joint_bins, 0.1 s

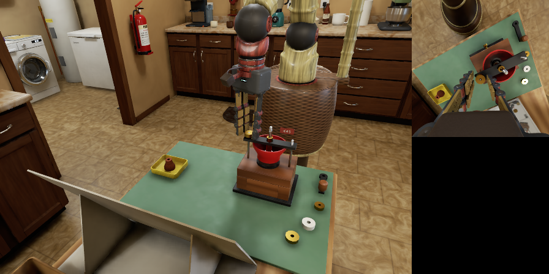R joints 7 16 28 84 0 52 -160, 626 -71 1033, -1 0 -100, 46 89 0, 34. Torso joints 254. Camera 1267 78 1399, -79 -35 -51, -38 93 -5

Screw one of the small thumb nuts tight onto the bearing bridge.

128 128 128 128 128 128 123 37 128
